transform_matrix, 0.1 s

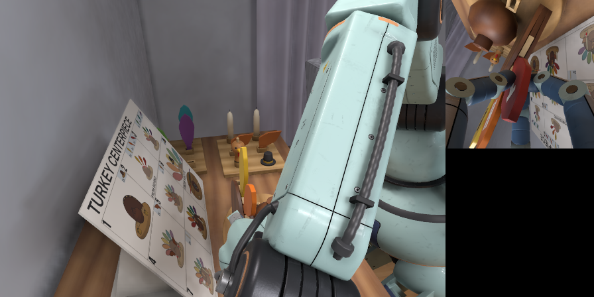R 365 233 148, -7 -82 -57, 100 -6 -4, 3, tips 0 -13 146, 6 5 144, -6 5 144. Base. Camera 427 559 481, -7 -88 -47, -99 11 -6
matrix: 0.002 0.998 -0.069 0.365 0.570 -0.058 -0.820 0.233 -0.822 -0.037 -0.569 0.148; gripper: 0.003; thumb: 0.000 -0.013 0.146; index: 0.006 0.005 0.144; middle: -0.006 0.005 0.144
base: 0.000 0.000 0.000

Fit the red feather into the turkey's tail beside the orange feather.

matrix: 0.003 0.998 -0.069 0.366 0.570 -0.058 -0.819 0.231 -0.821 -0.037 -0.569 0.147; gripper: 0.000; thumb: 0.000 -0.002 0.140; index: -0.004 -0.003 0.137; middle: 0.004 -0.002 0.137
